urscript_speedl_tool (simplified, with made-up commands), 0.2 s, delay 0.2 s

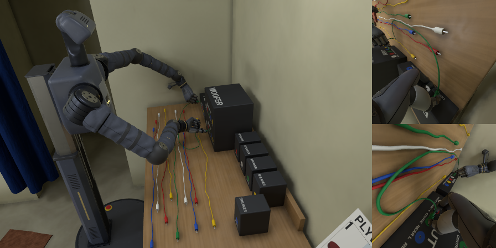R 37 852 1287, 93 37 6, -16 22 96, 0, tips 15 37 124, 16 59 126, 7 45 64, -10 42 57, -22 41 52. L 6 873 1690, 68 67 30, 1 -41 91, 2, tips 14 -35 124, 16 -58 126, 7 -45 65, -10 -42 58, -21 -41 53. Base. Camera 915, -4 53 85, 100 7 0

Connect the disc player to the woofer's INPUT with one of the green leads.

right: speedl(in_tool([0.015, -0.009, -0.025, -0.16, -0.08, -0.06]), a=5)
right: rq_move(255)
right: set_thumb([0.000, 0.000, 0.000])
right: set_index([0.002, -0.005, 0.000])
right: set_middle([0.000, 0.000, 0.000])
right: set_ring([0.000, 0.000, 0.000])
right: set_little([-0.002, -0.001, -0.005])
left: speedl(in_tool([0.000, 0.000, 0.000, 0.00, 0.00, 0.00]), a=5)
left: rq_move(255)
left: set_thumb([0.000, 0.000, 0.000])
left: set_index([0.000, 0.000, 0.000])
left: set_middle([0.000, 0.000, 0.000])
left: set_ring([0.000, 0.000, 0.000])
left: set_little([0.000, 0.000, 0.000])
set_base([0.000, 0.000, 0.00])
